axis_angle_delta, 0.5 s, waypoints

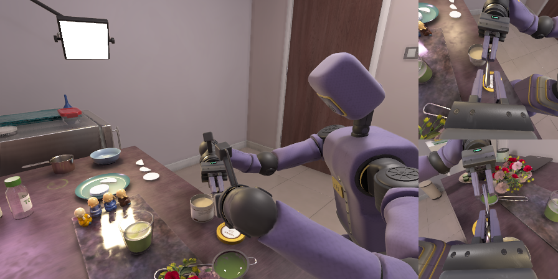R 470 123 105, -20 95 -22, 98 20 -1, 7. L 453 179 119, 24 -85 -47, -96 -28 0, 18. Camera 442 595 395, 9 -94 -32, -100 -9 -2

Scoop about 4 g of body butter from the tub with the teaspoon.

right position: -0.1 0.0 0.0; gripper: 4.0
left position: 0.0 0.0 0.0; rotation: -0.50 0.86 0.08 0.4; gripper: 0.0
